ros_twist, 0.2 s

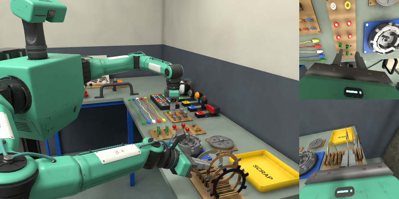R 724 -92 137, 79 48 -38, 52 -86 0, 1. L 542 340 145, 0 0 -100, 27 -96 0, 40. Base. Camera 714 -750 585, -25 91 -33, 97 26 0

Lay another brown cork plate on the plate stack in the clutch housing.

right_twist: {linear: {x: -0.002, y: 0.001, z: 0.210}, angular: {x: 0.00, y: 0.00, z: 0.00}}
right_gripper: {position: 0.000}
left_twist: {linear: {x: 0.000, y: 0.000, z: 0.000}, angular: {x: 0.00, y: 0.00, z: 0.00}}
left_gripper: {position: 0.040}
cmd_vel: {linear: {x: 0.000, y: 0.000}, angular: {z: 0.00}}
